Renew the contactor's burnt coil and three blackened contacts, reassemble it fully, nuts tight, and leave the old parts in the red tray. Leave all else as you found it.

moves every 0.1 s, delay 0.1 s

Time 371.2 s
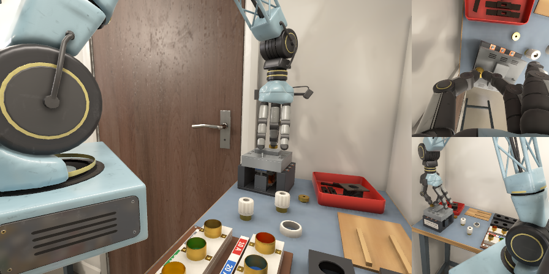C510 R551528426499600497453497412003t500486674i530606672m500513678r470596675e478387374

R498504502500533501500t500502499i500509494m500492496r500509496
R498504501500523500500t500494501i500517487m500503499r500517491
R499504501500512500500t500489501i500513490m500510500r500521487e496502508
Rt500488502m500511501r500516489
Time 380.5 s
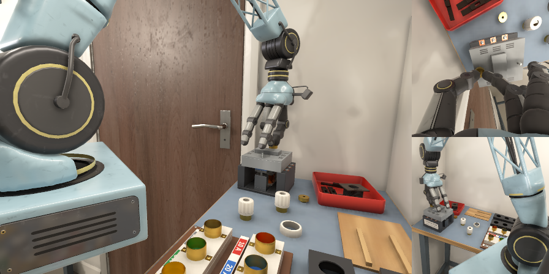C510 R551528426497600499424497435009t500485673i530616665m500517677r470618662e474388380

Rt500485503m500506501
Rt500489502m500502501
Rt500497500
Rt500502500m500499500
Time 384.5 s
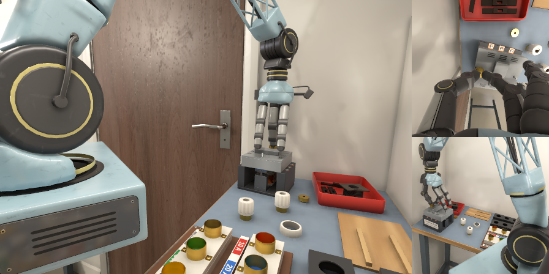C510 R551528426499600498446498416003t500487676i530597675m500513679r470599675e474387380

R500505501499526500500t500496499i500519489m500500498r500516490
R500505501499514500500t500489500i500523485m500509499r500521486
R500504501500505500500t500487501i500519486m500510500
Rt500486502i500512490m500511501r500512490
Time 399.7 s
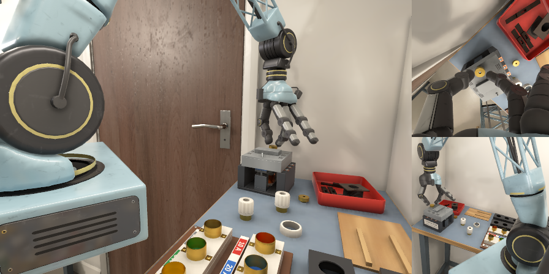C510 R552527426502600498550497414025t500475676i530624657m500523678r470623659e476386374

R499501499505459495500t500505500m500495500
R500501499505462497500
R501502499500462499500t500505500m500495500
R501502501493460502500t500505500m500495500
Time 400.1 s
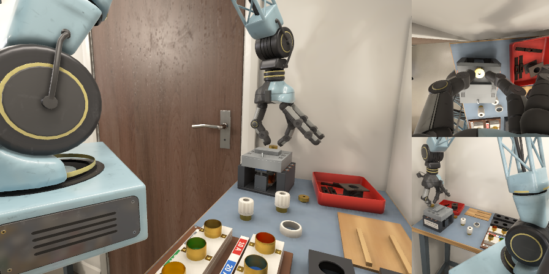C510 R552528426506600506593496463016t500479676i530624657m500518678r470622659e478384367

R501501502494463502500t500505500m500495500
R501502500504471501500t500505500m500495500
Rt500506500m500495500
R501502498497506500500t500506500m500494500
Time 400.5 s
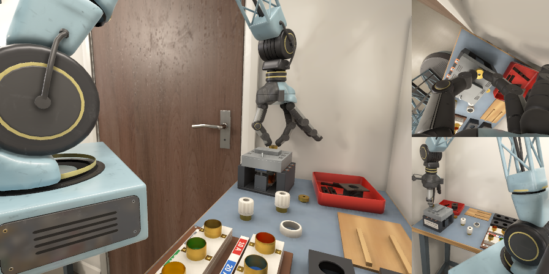C510 R552528426502600507600497504008t500483676i530624657m500514678r470622659e481385365

R500503502495523500500t500506500m500494500
R499504501502535499500t500506499m500499499
R499504498506540498500t500502499m500495498
R500505499503541499500t500506497i500498502m500488495r500500499
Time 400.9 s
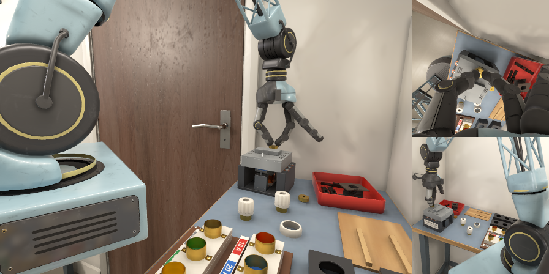C510 R552528426506600506592497462003t500487676i530624657m500513679r470622659e478384368

R500504500498540501500t500509495i500494505m500481492r500496503
R500504501495541504500t500511495i500490508m500479491r500493506
R500504501495543506500r500493505
R500504501497545504500i500492506r500495504
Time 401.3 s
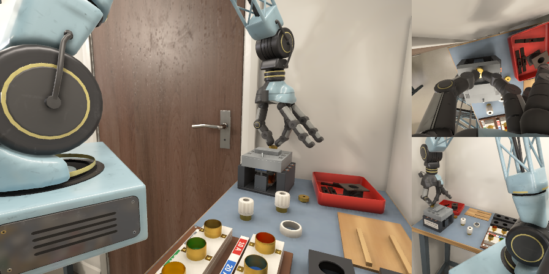C510 R552528426502600499555498417003t500487676i530616664m500513679r470613666e476386375

R499504500499545501500i500492505r500496503
R499504500500544500500i500492505r500494504
R499504501500544500500i500492505r500497502
R498504501500544501500i500492505
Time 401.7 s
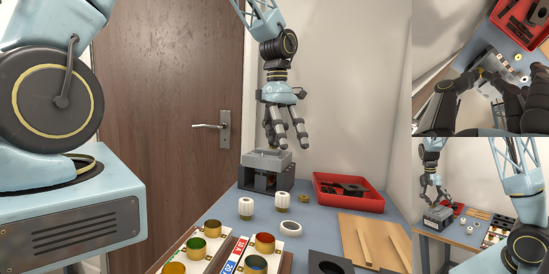C510 R552528426500600497494497400003t500487676i530607670m500513679r470607671e473388380

R498504501500544501500i500492505r500499501e497504511
R498505502500544500500e496504511
R499505502500542500500i500498501m500480491
R499505502500533500500t500504497i500507495m500489494r500505496
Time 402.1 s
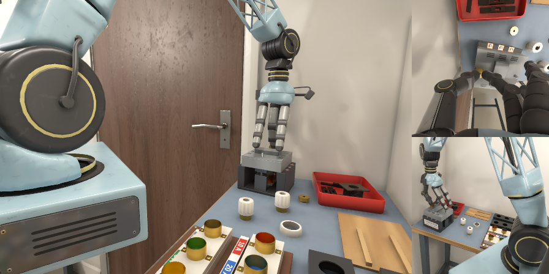C510 R552528425498600498442497418003t500487676i530600675m500513679r470607671e471389384

R499505502500523500500t500494499i500519488m500502498r500511492
R499504502500513500500t500489500m500509499r500511492
Rt500487501i500515489m500510500r500511492
Rt500486502i500507494m500511501r500508493
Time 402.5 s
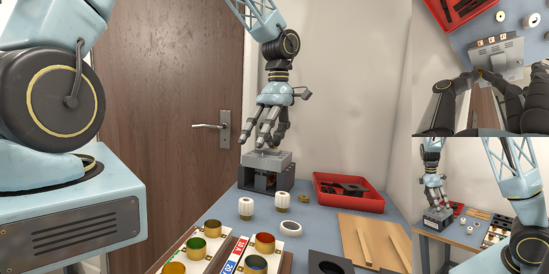C510 R551529426498600498422497438010t500484674i530617664m500517677r470617664e470389386

Rt500489502m500504500
Rt500495501i500505496m500501500r500505496
Rt500501500i500505496m500499500
R500500500500497500500t500503500i500505496r500505496
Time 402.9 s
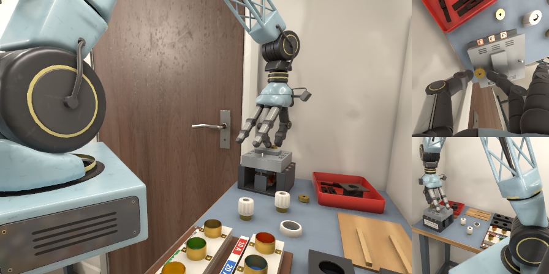C510 R551529426498600498422497438028t500472676i530621660m500524678r470622660e470390386

R501500500500489500500
R501499500500480500500
R500498500500469500500
R500498500500461500500
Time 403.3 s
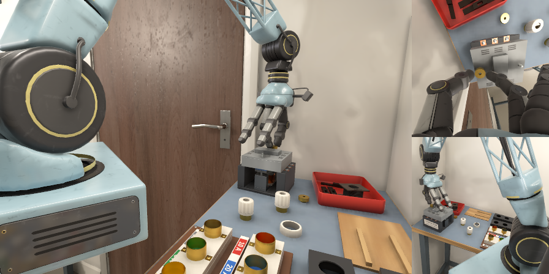C510 R551529426498600497442497418025t500475676i530624657m500523678r470623658e472389384

R500498500500459500500
R501498499500458500500
R500498499500458500500
R500498500500458500500
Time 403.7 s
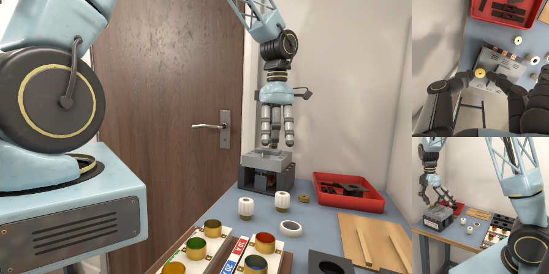C510 R552528426500600497494497400025t500475676i530625657m500523678r470623659e474388379

R500498501500458501500
R500499500501458500500
R500500499503458497500
R499501499505459495500t500502500m500498500
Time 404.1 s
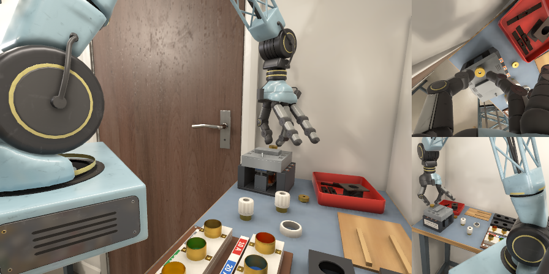C510 R552528426503600499560497420025t500475676i530625657m500523678r470623659e476386374

R499501499505460495500t500505500m500496500
R500502499503461498500m500496500
R501502500498460501500t500505500m500496500
R501502501494461502500t500505500m500496500
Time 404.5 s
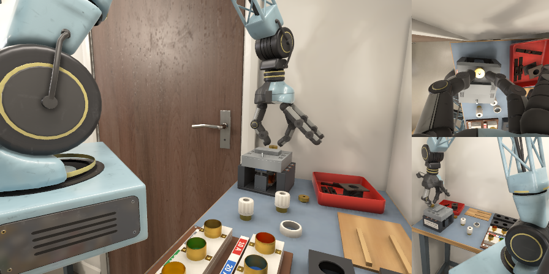C510 R552528426505600505595497468016t500479676i530625657m500519678r470623659e478385368

R501502501498467501500t500505500m500496500
R501502500503477500500t500505500m500496500
R501501498501496500500t500505500m500496500
R501502499497515500500t500505500m500496500
